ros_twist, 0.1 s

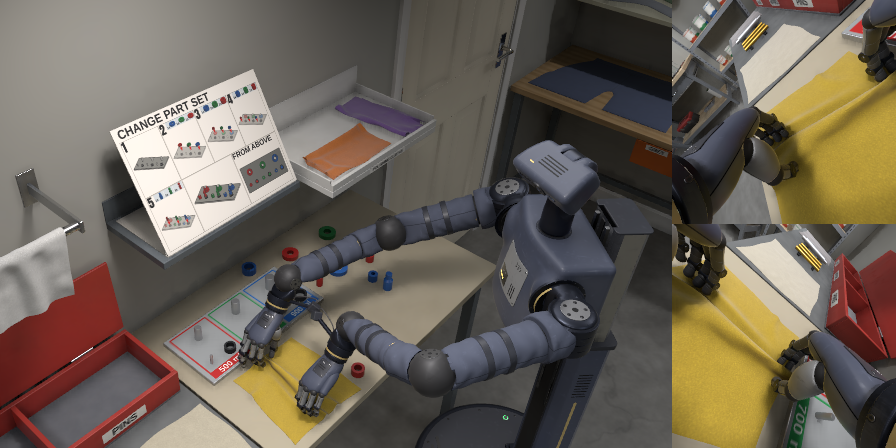R 716 -16 15, 0 -1 -100, 68 73 -1, 19, tips 18 31 124, 22 67 126, 4 64 125, -12 103 122, -28 101 104. L 602 124 16, -1 -1 -100, -77 -63 2, 41, tips 15 -19 124, 21 -75 125, 4 -75 125, -13 -75 122, -28 -78 109. Base. Camera 701 1225 1431, -9 -78 -62, -100 9 4

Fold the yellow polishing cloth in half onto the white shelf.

right_twist: {linear: {x: 0.000, y: 0.000, z: 0.000}, angular: {x: 0.00, y: 0.00, z: 0.00}}
right_gripper: {position: 0.019}
right_thumb: {thumb_x: 0.000, thumb_y: 0.000, thumb_z: 0.000}
right_index: {index_x: 0.000, index_y: 0.000, index_z: 0.000}
right_middle: {middle_x: 0.000, middle_y: 0.000, middle_z: 0.000}
right_ring: {ring_x: 0.000, ring_y: 0.000, ring_z: 0.000}
right_little: {little_x: 0.000, little_y: 0.000, little_z: 0.000}
left_twist: {linear: {x: -0.009, y: -0.004, z: -0.003}, angular: {x: 0.00, y: 0.00, z: 0.00}}
left_gripper: {position: 0.021}
left_thumb: {thumb_x: 0.000, thumb_y: -0.030, thumb_z: 0.000}
left_index: {index_x: 0.000, index_y: 0.030, index_z: 0.000}
left_middle: {middle_x: 0.000, middle_y: 0.040, middle_z: 0.000}
left_ring: {ring_x: 0.000, ring_y: 0.040, ring_z: 0.000}
left_little: {little_x: 0.000, little_y: 0.040, little_z: 0.000}
cmd_vel: {linear: {x: 0.000, y: 0.000}, angular: {z: 0.00}}
